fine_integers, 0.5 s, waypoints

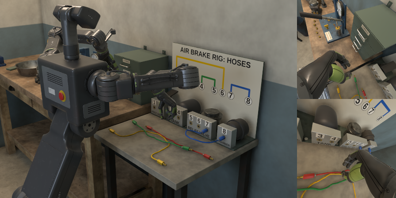R 443 -144 103, -16 7 -98, 76 -62 -17, 16, tips 15 32 124, 24 62 125, 6 62 125, -10 40 66, -21 39 59. L 399 179 295, 41 -44 -80, -18 -90 40, 16, tips 15 -31 124, 23 -62 126, 6 -62 125, -10 -40 66, -21 -39 59. Base. Camera -742 -1230 816, 65 67 -36, 71 -70 -1
44316,-14383,10350,-27077,-12946,1655,1559,1523,3175,12409,2355,6223,12537,611,6245,12547,-988,3990,6571,-2109,3950,5922,39854,17905,29493,26156,-1099,6308,1611,1491,-3112,12433,2339,-6240,12560,640,-6207,12521,-1022,-3993,6597,-2101,-3934,5915,0,0,0

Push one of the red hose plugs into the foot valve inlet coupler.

42990,-7572,3450,-23172,-21029,54,1551,1522,3135,12390,2349,6296,12542,625,6256,12592,-989,3989,6577,-2082,3953,5931,39849,17915,29487,26160,-1100,6304,1590,1478,-3128,12432,2335,-6217,12489,704,-6261,12507,-1029,-3981,6593,-2133,-3953,5875,-1,-2,0
